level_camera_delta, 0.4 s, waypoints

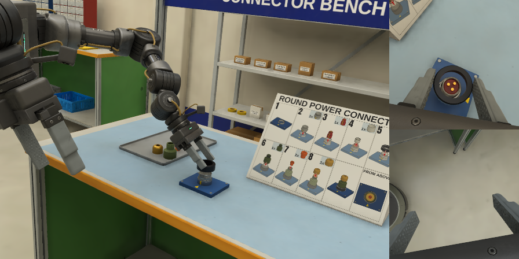R -184 246 539, 42 91 1, 66 -30 -69, 110. L 72 467 1108, 66 70 -29, -41 0 -91, 55. Base. Camera 551, 3 32 95, 100 -8 0

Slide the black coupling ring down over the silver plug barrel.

R500500500 L500522501500500500491 B500500500
